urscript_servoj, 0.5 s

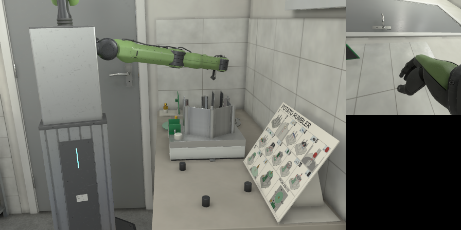R joints -3 80 18 82 30, 374 -755 1073, 86 -31 -41, 50 71 50, 22, tips 15 28 125, 24 65 125, 6 65 125, -10 40 66. Torso joints 685. Base. Camera -1418 -77 1360, 92 -25 -30, -26 -96 -2
servoj([-0.0570, 1.3936, 0.3165, 1.4386, 0.5220])
rq_move(197)
set_thumb([0.015, 0.028, 0.125])
set_index([0.024, 0.065, 0.125])
set_middle([0.006, 0.065, 0.125])
set_ring([-0.010, 0.040, 0.066])
set_torso([0.685])
set_base([0.000, 0.000, 0.0000])

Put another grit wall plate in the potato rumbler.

servoj([-0.0583, 1.3927, 0.3157, 1.4379, 0.5209])
rq_move(196)
set_ring([-0.010, 0.041, 0.066])
set_base([0.016, 0.000, 0.0143])
